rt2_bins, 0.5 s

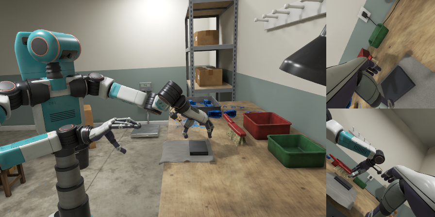R 520 92 110, 60 58 -55, 36 42 83, 93, tips 15 -10 122, 21 103 119, 4 105 123, -13 105 119, -28 102 98. L 618 354 68, -22 22 -95, -70 -71 -1, 82, tips 15 1 122, 21 -95 121, 4 -96 123, -13 -97 119, -28 -95 102. Camera 1157 -298 391, -73 64 -24, 67 74 -5

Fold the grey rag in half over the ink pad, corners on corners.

0 127 128 122 130 136 126 0 128 128 128 128 128 128 128 128 128 128 128 128 128 128 128 128 128 128 128 128 128 31 128 128 128 128 128 128 128 128 128 128 128 128 128 128 128
